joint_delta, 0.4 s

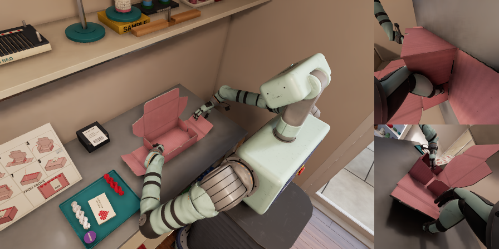R joints 32 47 -38 70 126 -63 -61, 494 -241 38, 8 24 -97, 31 92 25, 53, tips 13 7 105, 18 72 105, 3 72 105. L joints 22 36 -43 94 42 -29 -51, 498 120 27, 76 5 -65, -6 100 0, 0, tips 12 -34 105, 21 -44 105, 1 -44 106. Torso joints 322. Base. Camera -76 563 1017, 44 -52 -73, -69 -72 10

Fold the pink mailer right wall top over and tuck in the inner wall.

R502502494519487512517501t500500500i500501500m500501500 L482491502483461551469500t504471486i495514494m503511494 B500500500
